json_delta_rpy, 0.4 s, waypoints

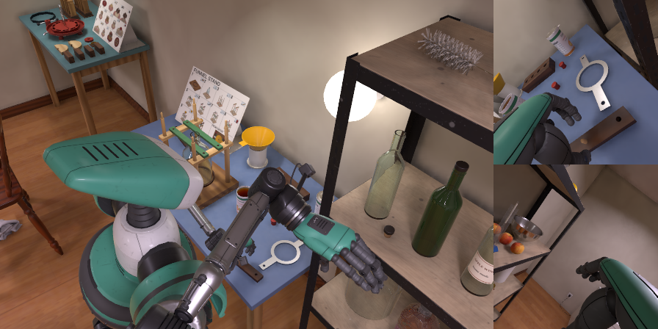R 316 -357 1380, 22 -43 -88, 40 -78 48, 96, tips 15 -12 123, 21 106 124, 4 106 125, -13 107 122, -28 104 102. L 345 156 784, 2 8 -100, -95 -32 -4, 46, tips 15 -16 124, 24 -77 125, 6 -77 126, -10 -41 66, -21 -39 59. Base. Camera -65 -680 2045, 34 67 -66, 89 -45 1

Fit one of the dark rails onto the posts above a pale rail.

{"right": {"position": {"x": 0.2, "y": -0.2, "z": -0.3}, "thumb": {"thumb_x": -0.1, "thumb_y": 0.1, "thumb_z": 0.0}, "index": {"index_x": 0.0, "index_y": -0.1, "index_z": 0.0}, "ring": {"ring_x": 0.0, "ring_y": -0.1, "ring_z": 0.0}}, "left": {"position": {"x": 1.7, "y": 1.8, "z": -17.4}, "thumb": {"thumb_x": 0.1, "thumb_y": 0.2, "thumb_z": 0.0}, "index": {"index_x": 0.0, "index_y": -0.7, "index_z": 0.0}, "ring": {"ring_x": 0.0, "ring_y": 0.0, "ring_z": 0.2}, "little": {"little_x": 0.2, "little_y": 0.0, "little_z": -0.6}}}
